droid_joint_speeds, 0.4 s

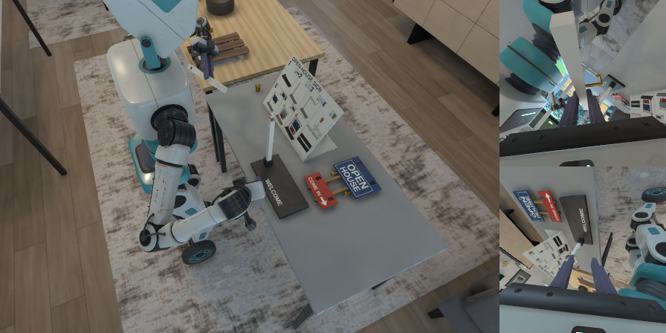R joints -44 37 81 130 -66 103 106, 230 -388 293, 45 54 -71, -89 33 -31, 42. L joints 2 61 -1 112 -51 91 -28, 294 201 268, -25 -88 -40, 71 11 -69, 19. Torso joints 384. Base. Camera 2 -875 1190, 23 51 -83, 91 -42 0

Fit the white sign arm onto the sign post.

[0.00, -0.01, 0.01, 0.00, 0.00, 0.01, 0.00, 0.67, 0.01, 0.00, -0.01, 0.00, 0.00, 0.00, 0.00, 1.00, 0.000, 0.000, 0.000, -0.414]
